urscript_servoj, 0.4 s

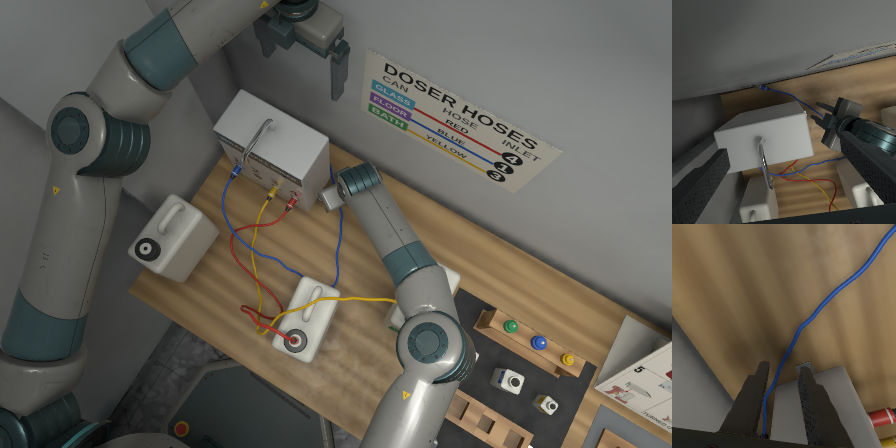R joints 92 -3 -118 60 108 -52 -3, 718 134 867, 12 24 -96, -89 46 0, 34. L joints 111 19 -84 44 -85 113 -153, 753 241 1263, 0 0 -100, 0 -100 0, 128. Torso joints 724. Camera 422 -56 2000, 20 13 -97, 57 -82 0
servoj([1.6101, -0.0607, -2.0530, 1.0509, 1.8781, -0.9048, -0.0540]) # right
rq_move(187) # right
servoj([1.9369, 0.3391, -1.4662, 0.7741, -1.4833, 1.9710, -2.6693]) # left
rq_move(0) # left
set_torso([0.724])

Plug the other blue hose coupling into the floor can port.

servoj([1.5867, -0.0788, -2.0601, 1.0216, 1.8654, -0.8999, -0.0571]) # right
servoj([1.9367, 0.3384, -1.4664, 0.7726, -1.4836, 1.9709, -2.6704]) # left
